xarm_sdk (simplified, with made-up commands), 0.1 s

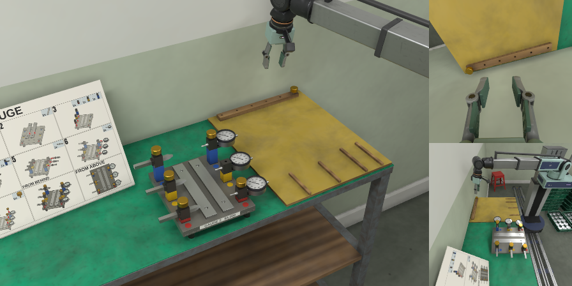R 330 -818 191, 1 -19 -98, 98 -22 5, 40. Base. Camera 1103 341 926, -35 -72 -60, -89 45 -3
arm.set_servo_cartesian([329.6, -818.2, 191.3, 177.1, 10.3, 77.0])
arm.set_gripper_position(358)
base.move(0.0, 0.0, 0.0)

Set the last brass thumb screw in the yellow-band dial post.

arm.set_servo_cartesian([250.4, -847.8, 174.6, 178.4, 12.4, 84.0])
base.move(0.1, 0.0, 0.0)
